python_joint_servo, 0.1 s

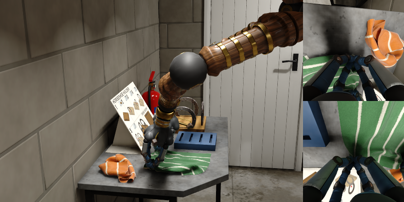R joints 40 65 -112 100 45 -69 29, 666 -117 37, 27 0 -96, 68 70 19, 7, tips 0 -12 180, 12 1 180, 0 14 180, -13 0 180. L joints 30 74 -119 98 51 -63 -50, 667 68 37, 27 0 -96, 68 71 19, 6, tips 0 12 180, 10 1 178, 0 -14 180, -15 -1 180. Torso joints 488. Base. Camera 364 1432 682, 20 -94 -26, -98 -20 -3
right.servo_j([0.704, 1.132, -1.959, 1.741, 0.782, -1.212, 0.498])
right.gripper.move(0.007)
right.move_thumb(0.000, -0.012, 0.180)
right.move_index(0.012, 0.001, 0.180)
right.move_middle(0.000, 0.014, 0.180)
right.move_ring(-0.013, 0.000, 0.180)
left.servo_j([0.517, 1.284, -2.073, 1.702, 0.882, -1.094, -0.873])
left.gripper.move(0.006)
left.move_thumb(0.000, 0.012, 0.180)
left.move_index(0.010, 0.001, 0.178)
left.move_middle(0.000, -0.014, 0.180)
left.move_ring(-0.015, -0.001, 0.180)
torso.move(0.488)
base.move(0.000, 0.000, 0.000)

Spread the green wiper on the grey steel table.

right.servo_j([0.696, 1.118, -1.969, 1.715, 0.757, -1.190, 0.502])
right.gripper.move(0.000)
right.move_thumb(0.000, -0.001, 0.174)
right.move_index(-0.003, 0.000, 0.172)
right.move_middle(0.000, -0.001, 0.171)
right.move_ring(0.002, 0.000, 0.171)
left.servo_j([0.510, 1.265, -2.080, 1.673, 0.861, -1.076, -0.876])
left.gripper.move(0.000)
left.move_thumb(0.000, 0.000, 0.174)
left.move_index(0.000, 0.000, 0.172)
left.move_middle(0.000, 0.002, 0.171)
left.move_ring(0.001, 0.000, 0.171)
torso.move(0.489)
